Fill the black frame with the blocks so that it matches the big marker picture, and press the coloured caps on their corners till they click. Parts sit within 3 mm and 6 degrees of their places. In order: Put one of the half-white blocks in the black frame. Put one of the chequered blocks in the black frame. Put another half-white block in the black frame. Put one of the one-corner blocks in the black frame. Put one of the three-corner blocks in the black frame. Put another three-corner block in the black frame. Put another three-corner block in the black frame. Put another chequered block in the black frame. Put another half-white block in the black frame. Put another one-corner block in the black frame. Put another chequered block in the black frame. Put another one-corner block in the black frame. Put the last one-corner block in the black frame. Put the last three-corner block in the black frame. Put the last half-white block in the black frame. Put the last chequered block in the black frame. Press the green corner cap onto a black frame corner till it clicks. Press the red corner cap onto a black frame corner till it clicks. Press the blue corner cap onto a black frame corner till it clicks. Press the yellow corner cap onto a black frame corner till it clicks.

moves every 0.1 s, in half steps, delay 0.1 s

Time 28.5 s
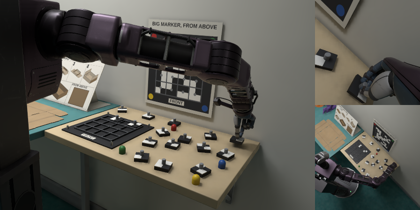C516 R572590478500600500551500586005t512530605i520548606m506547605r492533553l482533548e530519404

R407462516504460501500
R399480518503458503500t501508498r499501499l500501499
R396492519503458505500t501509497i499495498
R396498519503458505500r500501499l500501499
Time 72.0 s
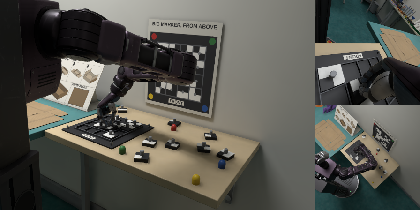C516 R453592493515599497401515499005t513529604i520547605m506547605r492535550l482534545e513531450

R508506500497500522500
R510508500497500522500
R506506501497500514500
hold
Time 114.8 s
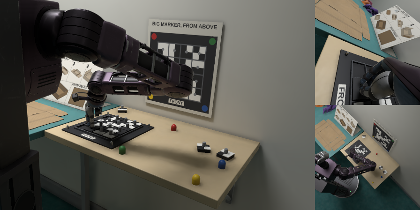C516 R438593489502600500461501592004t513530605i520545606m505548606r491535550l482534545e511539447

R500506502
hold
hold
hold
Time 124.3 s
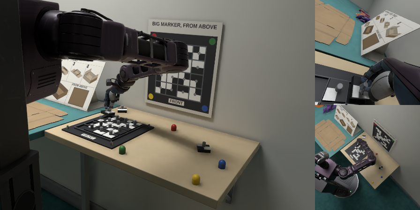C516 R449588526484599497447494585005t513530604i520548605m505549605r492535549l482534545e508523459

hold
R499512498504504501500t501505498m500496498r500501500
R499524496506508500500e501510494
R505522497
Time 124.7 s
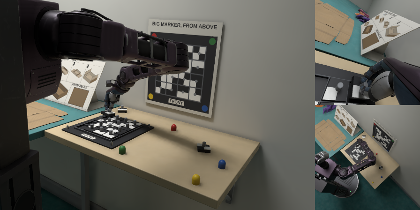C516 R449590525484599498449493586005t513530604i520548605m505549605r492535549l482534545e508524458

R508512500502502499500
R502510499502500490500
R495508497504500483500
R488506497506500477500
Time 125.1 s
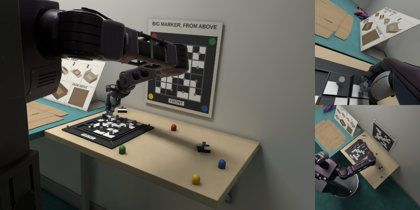C516 R450592525488599501450493586005t513530604i520548605m505548605r492535549l482534545e508525458

R488506497505500479500
R490504498503500486500
hold
hold
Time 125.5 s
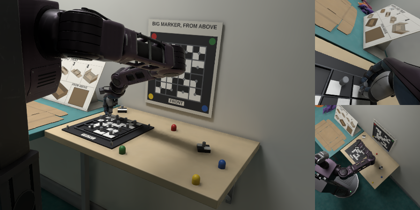C516 R449594525500600504449497586005t513530604i520548605m505548605r492535549l482534545e506527460

R498498500t500504499i500498499m500498499
Rt500501500i500499500m500499500
R498496500t500499500i500501500m500501500
R498492500t500497500i500503500m500503500
R499478504500504500500t500495500i500505500m500505500
R502464515498510500500t500493500i500508500m500508500r500500502l500499502
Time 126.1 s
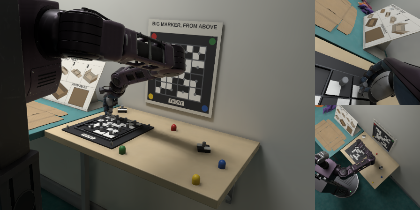C516 R449593525500600504449497586008t513529604i520550605m505549605r492535549l482534545e506526460

R511462546498522500500l500499503
R522468578498534500500
R527482598498540501500i500501500r500500502l501500503e452490544
R528494602498540501500l501500501
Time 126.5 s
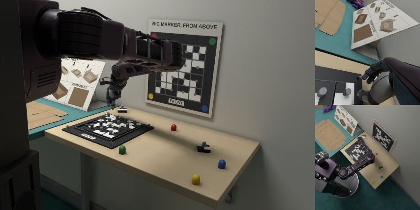C516 R452586534500600502462498593022t513522604i520557605m505557605r492535551l482533547e503523463

R529500600498538500500l500500501
R526506593498536500500r500500502l500500501
R517516564500528500500
R508524533502518499500
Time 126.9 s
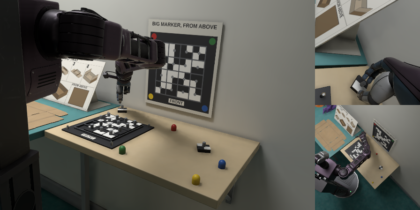C516 R458586555499600499489501599023t513522604i520557605m505557605r492535553l482533549e489524473

R503516513502510499500r500499501
hold
R498500500
Rr500499501
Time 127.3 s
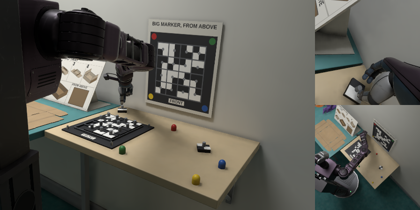C516 R459589559499600500497500600023t513522604i520557605m505557605r492535555l482533550e483527475

R499502498t499499500
R499510498t500503500i499498500m500498500r500500499
R500520500i500497500m500497500r499500500
R498524500i500498500m500499500
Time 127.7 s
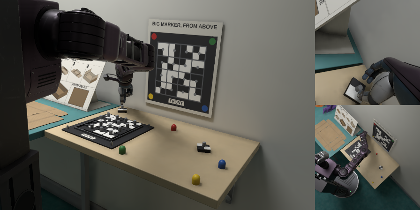C516 R459590559500600500497500600022t513522604i520557605m505557605r492534555l482533550e482527475

R498522500i500498500m500498500r500500501
R499514498t500502500i500498500r500500499
Rt499500500i500499500r501500500
Rt500502500i500498500m500499500r500500499
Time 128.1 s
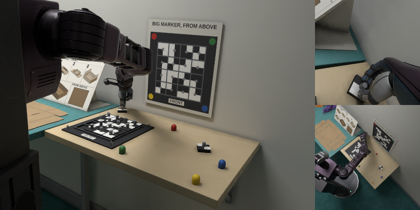C516 R459595559500600500497500600017t513525604i520554605m505554605r492534555l482533550e480530475

Rt500503500i500495500m500496500r500500501
R498498500
Rt500503500i500495500m500496500
Rt499503500i500495500m500496500
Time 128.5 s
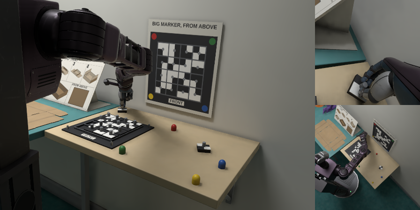C516 R459595559500600500497500600010t513528604i520549605m505551605r492534556l482533550e481530475

Ri500495500m500496501
Rt500498500i500499499m500495500
Rt500501500i499498499m500499500
Rt501507498i499497498m500499498r500500498l500500499
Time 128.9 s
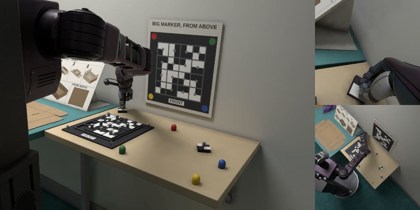C516 R459595559500600500497500600007t512527604i520546605m506547606r492534556l482533550e480530475

R499496498t501506499i499497500m500500499l500500498
R497480497500496498500t501506499r500500497
R494462490502492499500t501504499l501500498
R485448469502480499500r500500498e551462486
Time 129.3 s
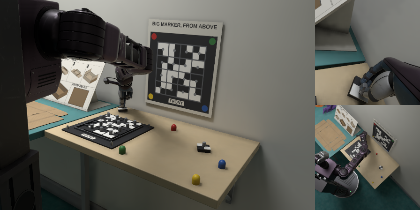C516 R459592559500600500496500600006t513529604i520547606m506548605r492534553l482533548e481529475

R475444444505470497500r500501498l500501498
R466452423505464497500
R460470412505462497500t501505499m499498499
R457486407505460497500t501507498i499496498m499497498r500501499
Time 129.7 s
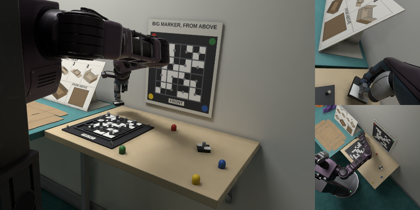C516 R454583548502600504475496597006t513529604i520546606m506548605r492534551l482534546e494522470

R457496407507460498500e549494463
R458500405506462500500i499495498m500497499r500500499l500500499e542496465
R458500405504462499500r500500499
R458500405504460499500
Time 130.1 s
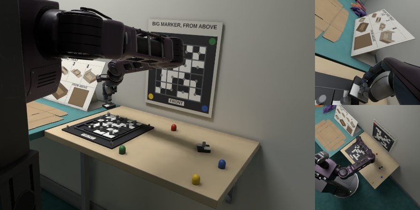C516 R446582529502599510450492586005t512529604i520546606m505547605r492535550l482534545e504521462

R457504407506460500500
R460514412506462501500
R464524421506466501500
R476530447504474501500
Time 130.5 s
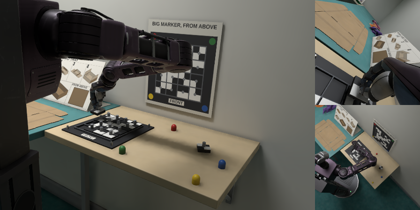C516 R438583511499599515429488569005t512529604i520546606m505547605r492535550l482534545e510523456

R486530474502484500500
R494520490500492500500
hold
hold
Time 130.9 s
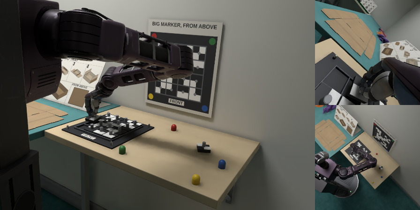C516 R436588506497599516422487561005t512529604i520546606m505547605r492535550l482534545e511526454

hold
R498508500498508508500
R500518500496516516500
R501518494497512514500t500506499i499496499
R500512490497504505500
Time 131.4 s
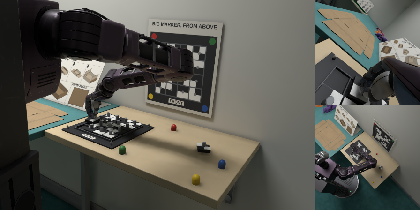C516 R436590506492599515426484566005t512529604i520546606m505547605r492535550l482534545e512529452

R498508493490500498500
R495508503483500496500e486470530
R496508509479500495500t500505498m500498499
R498506510479500495500
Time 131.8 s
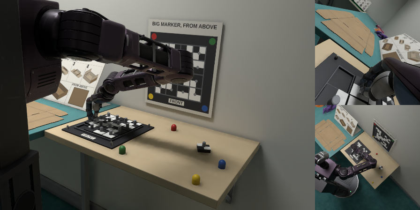C516 R436592505491599509428488568005t512529605i520546606m505548605r492535550l482534545e511528454

R497502505486500497500r500500501l501500501
R498500501
hold
hold
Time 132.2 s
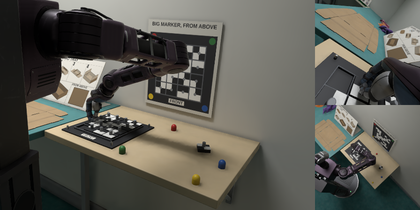C516 R436593506494600499428496569005t512529604i520546606m505547605r492535550l482534546e508524459

R498498500t501503499i500497499m500499500
Rt500501500i500499500
R498496500t500499500i500501500m500501500
R499492498t500497500i500503500m500503500
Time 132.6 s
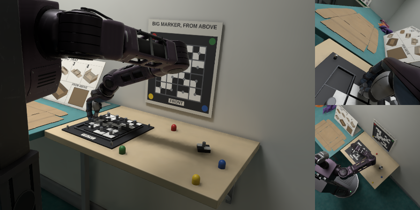C516 R436593506494600499428496569005t512529604i521546606m505548605r492535551l482534546e508524458

R503478495t500495500i500505500m500506500
R517464492t500492500i500513499m500510500r500500502l500500501
R550462480t500495500i499509499m500507500l500499502
R582472467500500498500t501498500l500499503
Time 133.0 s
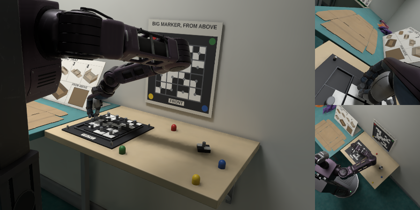C516 R437589505494600499428496569016t512524604i520552606m505553605r492535551l482534546e510521457

R601484457r500500502
R606494455499500498500e551462422
R608498455499500498500i500499500l500500501e546466417
R607498459r500499501l500500501
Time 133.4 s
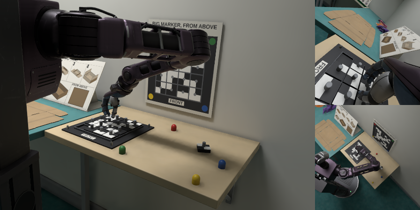C516 R457585497495600499428497569023t513522604i520558605m505557605r492535554l482533549e521513442

R608500457500500498500
R608500457499500496500
R608500455r500500501
R608500457
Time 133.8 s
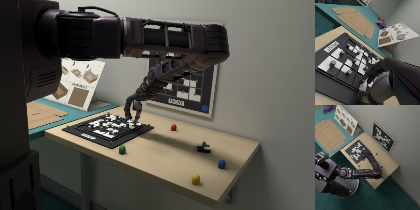C516 R479585489496600499428497569022t513522604i520557605m505557605r492534555l482533550e528511423

R608500457501500496500
R610500457
R608500457
R607500459499498498500
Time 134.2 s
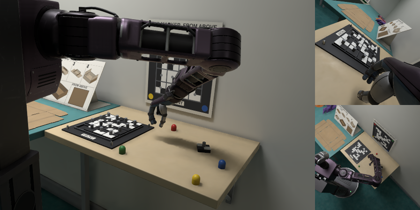C516 R502585480497600500428498569022t513522604i520557605m505557605r492534555l482533550e530513407

R607500459499498496500
R608500457
R603502458
R594506462500500498500
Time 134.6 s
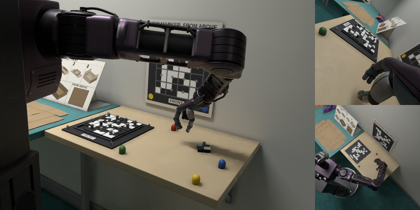C516 R525585471499600500427499569022t513522604i520557605m505557605r492534555l482533550e530513399

R568516476
R536524486499500496500
R514518495
hold
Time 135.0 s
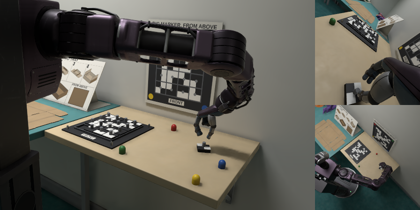C516 R540588465499600500427499569022t513522604i520557605m505557605r492534555l482533550e530514400

hold
hold
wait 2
R496500501
hold
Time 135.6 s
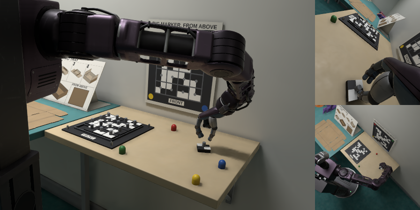C516 R541589465500600500427500569022t513522604i520557605m505557605r492534555l482533550e530514401

hold
hold
R498510501t500503500m500499500
R498522500t500506499i500498500m500497499r500500498l500500498
R498526500t500502500i500499500m500499500r500499500l501500500
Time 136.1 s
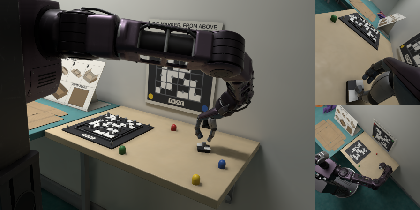C516 R540591465500600500427500569021t513523604i520557605m505557605r492534555l482533550e530514401

R498522500t500505499i500497500m500497499r500500499l500500499
R498512501t500500501i501500500m501500500r500500501l500500501
Rt500504499i500498500m500498500r500500499l500500499
Rt500500499i500499500m500500501r500500501l500500501
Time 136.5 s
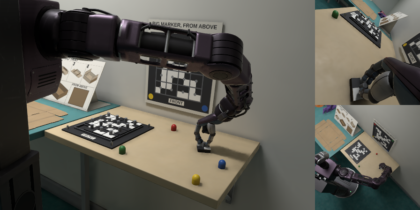C516 R540595465500600500427500569015t513527604i520555605m505555605r492534555l482533549e530516403

Rt500504500i500496500m500496500
Rt500502501i500496500m500496500
Rt500501501i500496500m500495500
Rt500503500i500496500m500496500
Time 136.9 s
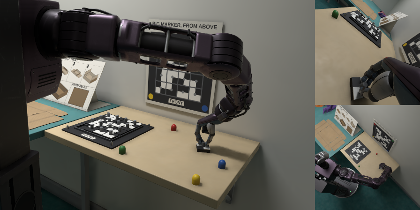C516 R540595465500600500427500569009t513529604i520551605m505551605r492534555l482533550e530516403

Rt500504500i500495500m500495500
Rt499500500i500497500m500495500
Rt500503499i499499499m500499499
Rt501507497i499498498m500499498r500500498l500500498
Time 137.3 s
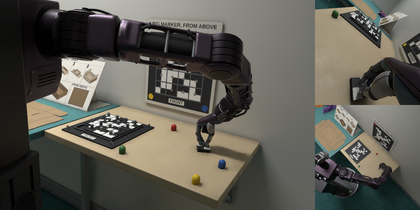C516 R540595465500600500427500569006t513529605i520548606m505547606r492534556l482533550e530516403

R498496500t501507498i499499499m500500499l501500498
R494480500500498500500i500497500m500498500r500500497
R487460503500494500500t500504499m500497499l500500498
R460444511502486499500r500500498
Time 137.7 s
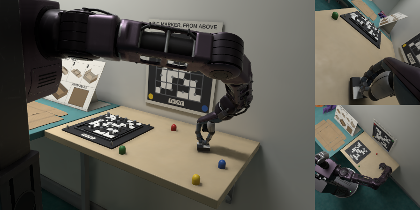C516 R540592465500600500427500568005t513531604i520549606m506549606r492534553l483533548e530515403

R429440519503476497500r500501498l500501499
R405454526503472497500
R394474529502472499500
R389488532504472499500t500506498l500500499
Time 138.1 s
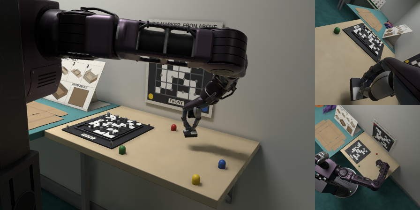C516 R525582469503600502417501555005t513530604i520548606m506548605r492535551l482534547e530513399

R389496530504472499500i499497498
R389498530504472499500r499500499l500500499
R389498530504472499500e501500554
R389498530504472499500
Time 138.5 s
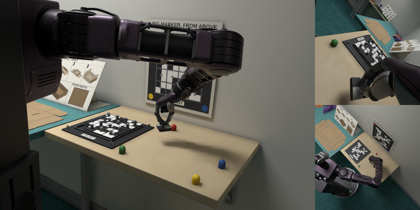C516 R503581476503600505407501538005t513530604i520549605m506548605r492535551l482534546e530513405

R389498530504472499500
R389500530504472499500
R387498529504472499500
R389498530504472499500e478504587
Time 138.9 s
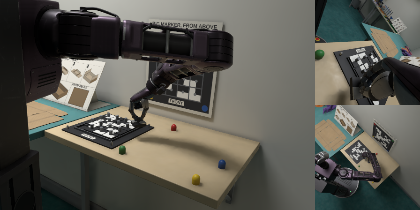C516 R480581482503600509402502518005t513530604i520549605m506548605r491535550l482534546e529514419

R390498528504472501500e471500592
R389498530506472501500e465504590
R389498530506472501500e456502592
R390498528506472500500
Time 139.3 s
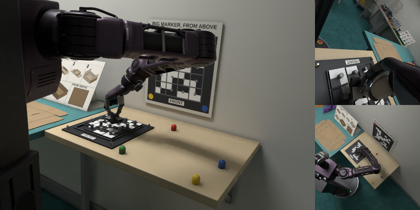C516 R457581489501599512400501498005t513530604i520549605m506548605r491535550l482534546e523515438

R392500529506472500500
R396510528504474501500
R405520526504476501500
R436528515504482501500
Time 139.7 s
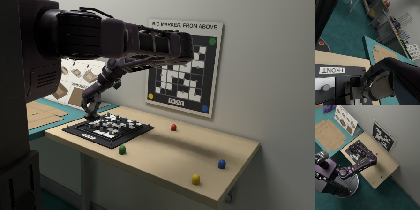C516 R435582495498599515402502478005t513531604i520549605m506548605r491535550l482534546e510517457

R467530506504488501500
R489518501
R496506499
hold
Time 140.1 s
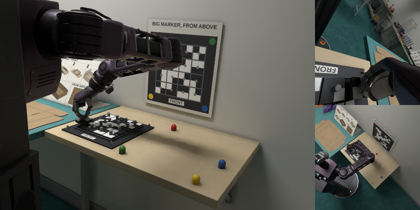C516 R429587497497599517404502471005t513531604i520549605m506548605r491535550l482534546e503522463

hold
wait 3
R500498498
Re500492502
hold
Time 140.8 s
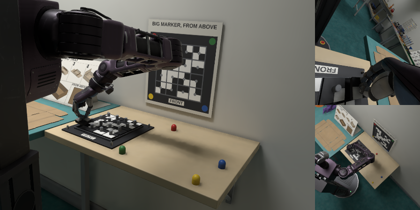C516 R429587496497599517404502471005t513531604i520549605m506548605r491535550l482534546e504522463

hold
hold
R499514498502494500500
R497526495502488500500
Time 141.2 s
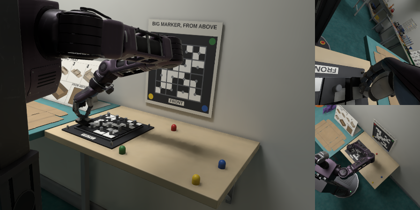C516 R429587496497599517404502471005t513531604i520549605m506548605r491535550l482534546e503521463

R498526491
R500514490
R500508494492500498500t501506499m499496499r500501499l500500499
R498506501483500496500
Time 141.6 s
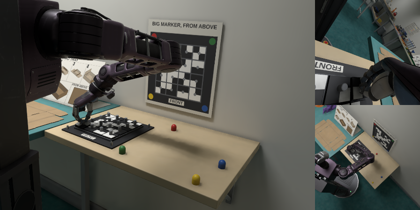C516 R429592495495598517406502466005t513531604i520549605m506548605r491535550l482534546e503524463

R496508507477500494500
R496508509479500495500
R497506505486500497500
R498502501
